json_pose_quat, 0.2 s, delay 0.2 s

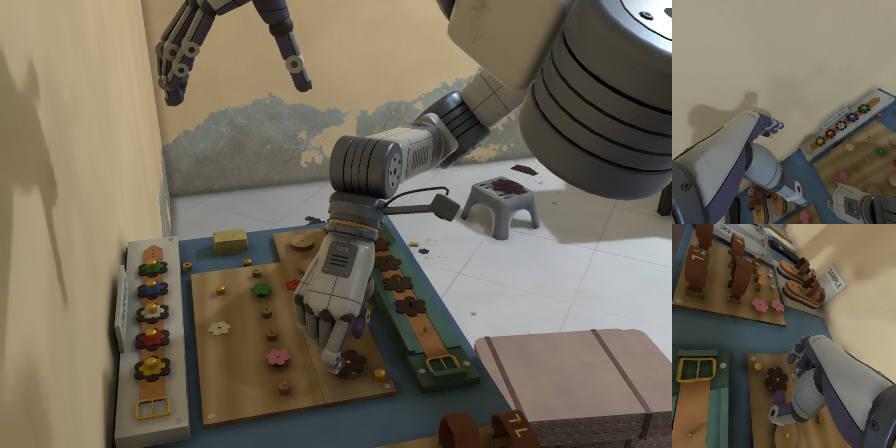R 512 34 23, 0 0 -100, 50 87 0, 29, tips 16 17 107, 16 77 108, 7 44 74, -10 40 66, -22 39 60. L 611 27 355, 0 0 -100, -100 0 0, 96, tips 15 12 123, 21 -106 124, 4 -106 125, -13 -107 122, -28 -104 102. Base. Camera 608 659 546, -12 -87 -48, -99 14 -1
{"right": {"position": [0.512, 0.034, 0.023], "rotation": [0.000, 0.259, 0.966, 0.000], "gripper": 0.029, "thumb": [0.016, 0.017, 0.107], "index": [0.016, 0.077, 0.108], "middle": [0.007, 0.044, 0.074], "ring": [-0.010, 0.040, 0.066], "little": [-0.022, 0.039, 0.060]}, "left": {"position": [0.611, 0.027, 0.355], "rotation": [0.000, 0.707, -0.707, 0.000], "gripper": 0.096, "thumb": [0.015, 0.012, 0.123], "index": [0.021, -0.106, 0.124], "middle": [0.004, -0.106, 0.125], "ring": [-0.013, -0.107, 0.122], "little": [-0.028, -0.104, 0.102]}, "base": [0.000, 0.000, 0.000]}

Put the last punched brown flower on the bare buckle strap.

{"right": {"position": [0.512, 0.033, 0.011], "index": [0.015, 0.077, 0.108]}, "left": {"position": [0.611, 0.028, 0.355]}}
